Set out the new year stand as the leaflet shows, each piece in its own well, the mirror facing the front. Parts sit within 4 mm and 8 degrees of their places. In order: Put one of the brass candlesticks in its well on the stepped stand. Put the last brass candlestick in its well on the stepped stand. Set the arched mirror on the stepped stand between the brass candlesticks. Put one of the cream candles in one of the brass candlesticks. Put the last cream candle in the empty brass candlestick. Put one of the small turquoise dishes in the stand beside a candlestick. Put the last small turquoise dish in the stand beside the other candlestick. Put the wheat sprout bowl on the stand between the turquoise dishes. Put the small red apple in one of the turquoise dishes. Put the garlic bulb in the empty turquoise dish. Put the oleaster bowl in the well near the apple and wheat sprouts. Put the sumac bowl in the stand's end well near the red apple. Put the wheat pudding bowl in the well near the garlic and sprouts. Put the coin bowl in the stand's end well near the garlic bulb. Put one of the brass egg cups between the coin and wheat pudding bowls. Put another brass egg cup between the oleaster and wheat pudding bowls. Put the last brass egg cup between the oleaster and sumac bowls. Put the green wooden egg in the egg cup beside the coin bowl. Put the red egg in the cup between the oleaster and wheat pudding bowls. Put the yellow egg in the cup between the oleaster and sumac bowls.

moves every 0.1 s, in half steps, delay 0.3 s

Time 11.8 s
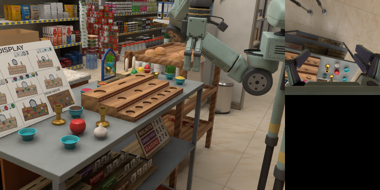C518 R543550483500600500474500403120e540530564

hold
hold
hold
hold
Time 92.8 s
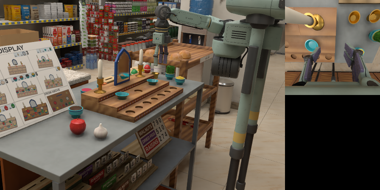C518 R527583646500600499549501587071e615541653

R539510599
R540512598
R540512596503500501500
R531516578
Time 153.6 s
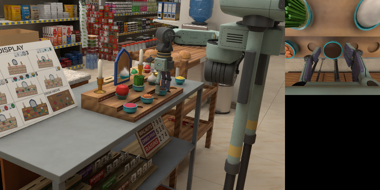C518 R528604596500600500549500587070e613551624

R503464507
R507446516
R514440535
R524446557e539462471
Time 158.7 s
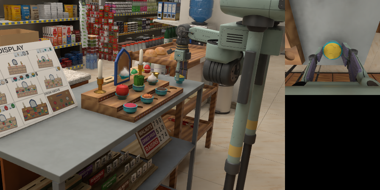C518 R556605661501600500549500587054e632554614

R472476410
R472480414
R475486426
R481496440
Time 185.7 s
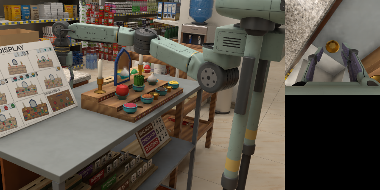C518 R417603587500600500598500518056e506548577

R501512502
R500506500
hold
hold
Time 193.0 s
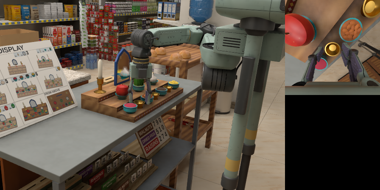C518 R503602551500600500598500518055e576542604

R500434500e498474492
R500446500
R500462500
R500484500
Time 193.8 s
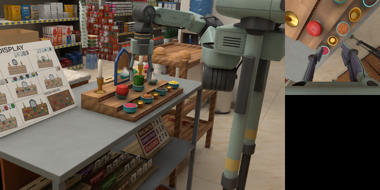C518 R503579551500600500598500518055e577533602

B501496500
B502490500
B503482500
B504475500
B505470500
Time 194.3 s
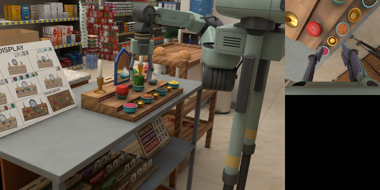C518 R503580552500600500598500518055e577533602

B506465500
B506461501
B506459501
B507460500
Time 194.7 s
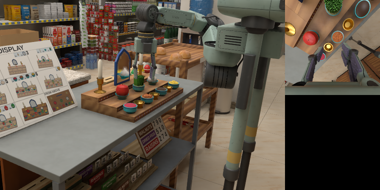C518 R507580562500600500598500518055e580533611

B507460500
B506464500
B505466500
B505472500
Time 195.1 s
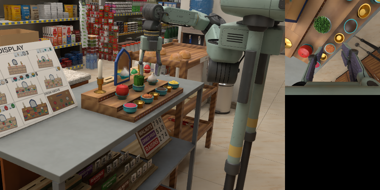C518 R513580579500600499598500518055e586533627

B504477501
B503484501
B501492500
hold
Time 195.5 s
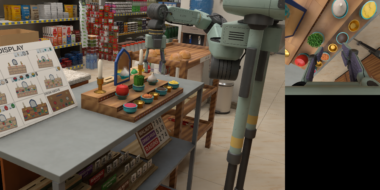C518 R517580592500600499598500518055e591534641

hold
hold
hold
hold
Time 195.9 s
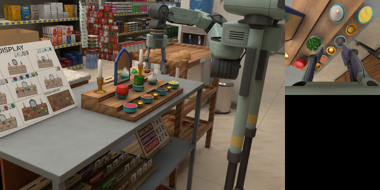C518 R519580595500600499598500518055e592534645

R502496510
R506492522500498500500
R512492545500494500500
R516496569500492500500
R521504589500490500500e561522499
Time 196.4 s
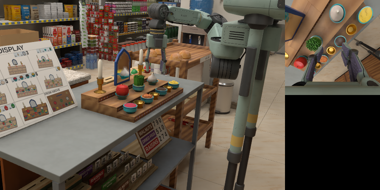C518 R519579595500600500598500518055e593534645

R521510598500490500500e568510491
R522512606502490499500e561510490
R519512608502488499500e551498486
R507514607503488501500e533502491
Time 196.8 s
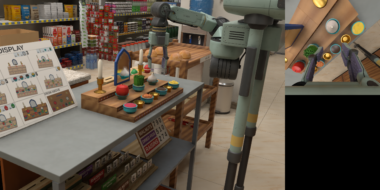C518 R522579608500600499597500524055e602538646

R495514605503490501500e509512500
R478516605503490501500e484518509
R463516603502488499500
R448514594502488499500
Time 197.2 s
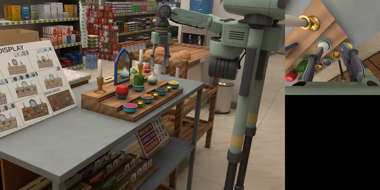C518 R525581631500600499595500532055e613539643

R437514588503488501500
R427514582503488501500
R422516575503490501500
R419516572503490503500
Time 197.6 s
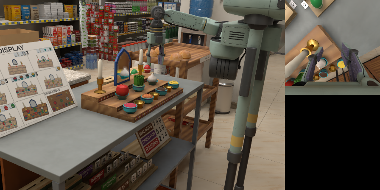C518 R519584652501600499592500539055e606543646

R424518565503490503500
R439522554503490501500
R454526539
R472528521503496501500
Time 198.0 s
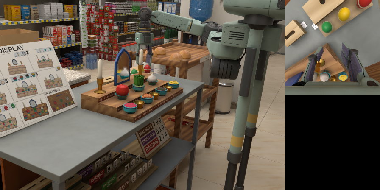C518 R504587669501600499589500546055e589545649

R487524506
R496518500
R497510499
R499504498
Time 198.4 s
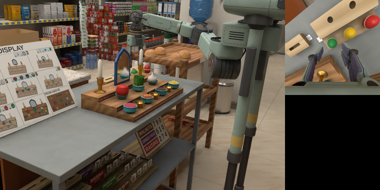C518 R494593678501600499586500551055e578547649

hold
R500500500
hold
R500502500
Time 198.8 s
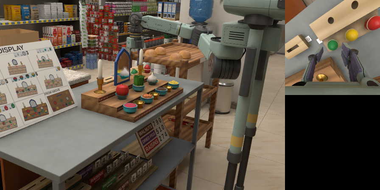C518 R494595678500600500586500551055e578549649

R501510497
R502524499
R500542500
R500552500
R500546500
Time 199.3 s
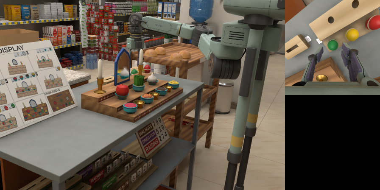C518 R494597677500600500586500551055e578549649

R500530500
R500518500
R500512500
hold
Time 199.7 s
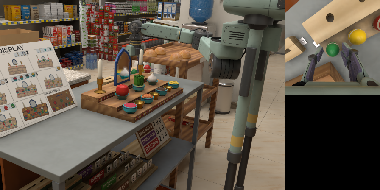C518 R494606678500600500586500551055e579554650

hold
hold
hold
R500500500500500500480
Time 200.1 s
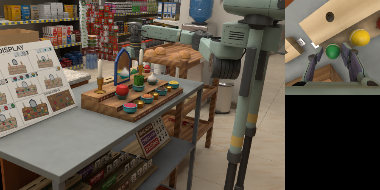C518 R494608677500600500586500551055e579555650

hold
hold
hold
hold
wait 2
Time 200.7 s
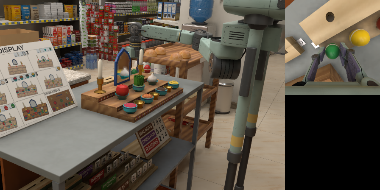C518 R494608677500600500586500551041e579555650

R500500500500500500494
R500498500
R500488500
R502474499
R507456492500502500500
R517440484500506500500
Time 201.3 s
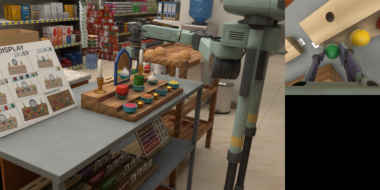C518 R494608677500600500586500551040e579555650

R534438469500510500500
R554448455500512500500e563480498
R568462442498516501500
R577474432497518499500
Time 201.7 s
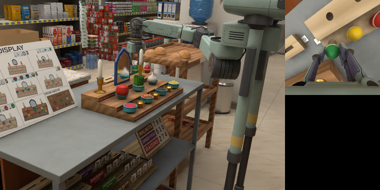C518 R495600676500600500587500549040e581550650

R578484425497520499500
R574488422497520499500
R569488416497520499500
R562488410497520497500
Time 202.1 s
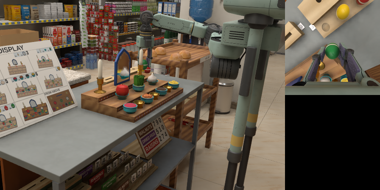C518 R509591664499600501592500540040e597546649

R555488404497522497500
R548488403497522499500
R540490400497520499500
R533492399497518499500e522484486
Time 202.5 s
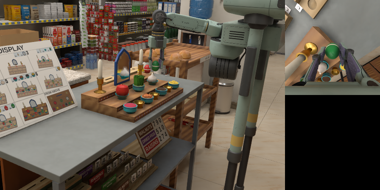C518 R523588647499600501597500526040e613543644

R529500401497520499500
R525510411497518499500
R518522434497512499500
R512532459497508499500
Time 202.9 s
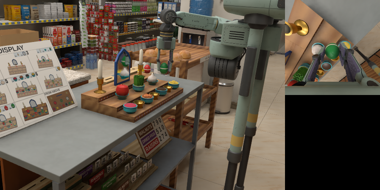C518 R532586626500600501599500511040e620539640

R506534480
R501528493
R499518498
R500510500
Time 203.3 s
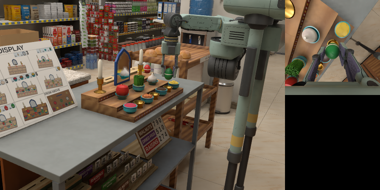C518 R537590612500600500600500501040e622537639

hold
hold
R498500501
hold
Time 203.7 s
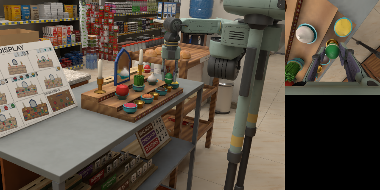C518 R537595611500600500600500501040e622538639

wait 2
R500508500
R498516501
R498522501
R500522500
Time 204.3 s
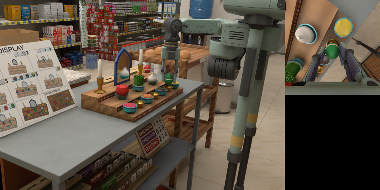C518 R537595611500600500600500501040e622538639

R502518499501500502500
R502512499
R500508500
R498506501
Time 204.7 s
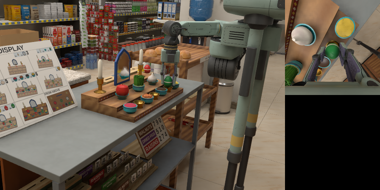C518 R536599611500600500600500501040e622540640

hold
hold
hold
R500500500500500500516
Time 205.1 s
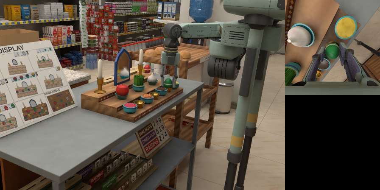C518 R536601611500600500600500501040e622541640

hold
hold
hold
hold
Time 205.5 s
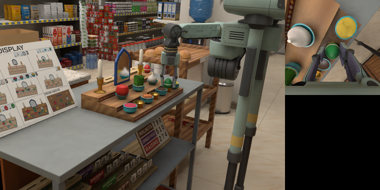C518 R536601611500600500600500501044e622541640

hold
R500492500
R500480500
R500462504
R498446510500498500500e500486496
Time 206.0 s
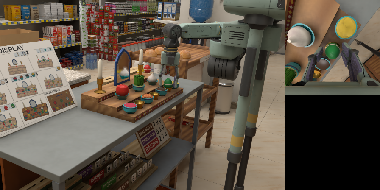C518 R536601611500600500600500501056e622541640

R493436527500496500500e497488497
R488440552499492498500
R481454575499488498500
R475466595500486500500
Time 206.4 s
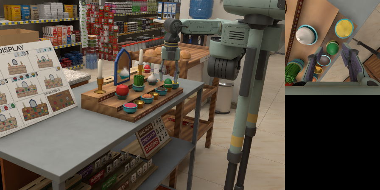C518 R536594612499600500600501501056e623538639

R473478609500484500500
R473490614502482499500
R471498614503482501500
R472506612503484501500e472490506
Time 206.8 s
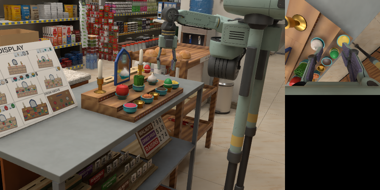C518 R532583626500600499600500509056e621538640

R474510615503484501500e466486507
R473512614503482501500
R472514612503482501500
R473516614503484501500
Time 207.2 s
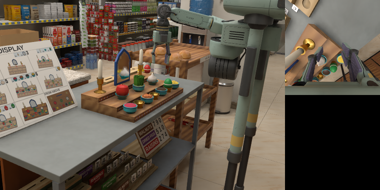C518 R527582650500600499598500521056e615540643

R472516616504484500500
R471518614504482500500
R471518614503482501500
R471520614503482501500
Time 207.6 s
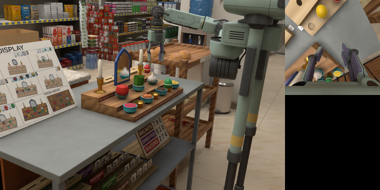C518 R521584674500600499594500533056e605541646

R474522602504484500500
R478526582504488500500
R486526555504492500500
R495526527
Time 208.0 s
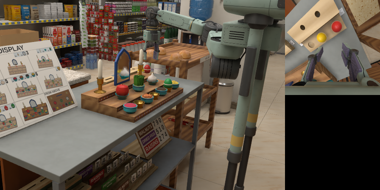C518 R515588698500600498589501545056e588545649

R500522509
R501516502
R498510501
hold
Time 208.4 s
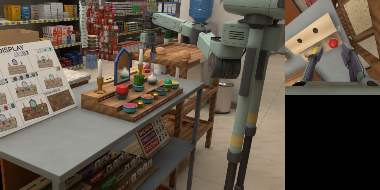C518 R512593710500600499586500551056e576548649

hold
hold
hold
R502510499
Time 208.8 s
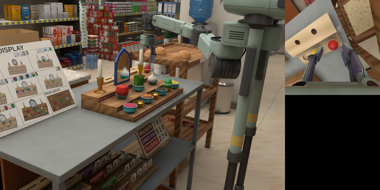C518 R512595710500600500586500551056e577549649

R503524501
R503542501
R501552502
R500546500
R500530500
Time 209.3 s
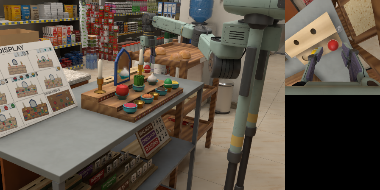C518 R512598710500600500586500551056e578550649

R500516500
R500512500
hold
hold
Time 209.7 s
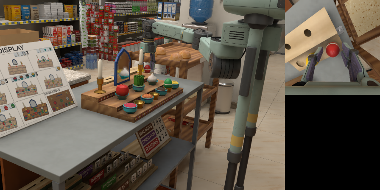C518 R512606710500600500586500551056e579554650

hold
hold
hold
R499500498
hold
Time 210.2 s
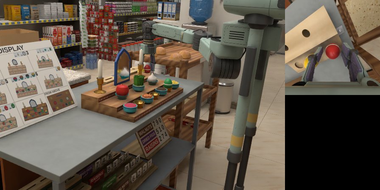C518 R512608710500600500586500551056e580555650

hold
hold
R500500500500500500479
hold
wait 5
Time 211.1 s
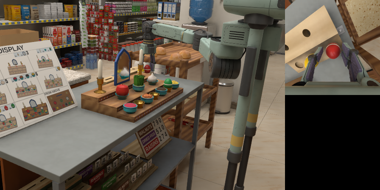C518 R512608710500600500586500551056e580555650

hold
hold
R500500500500500500494
R500494500
